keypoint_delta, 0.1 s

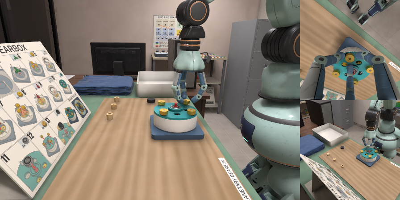R 119 189 605, 0 100 0, 13 0 -99, 31, tips 0 -24 146, 21 12 146, -20 12 147. Base. Camera 288, 0 31 95, 100 -1 0

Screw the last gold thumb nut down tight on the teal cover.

R500500500473499494528500507t500501500i500500500m500500500 B500500500
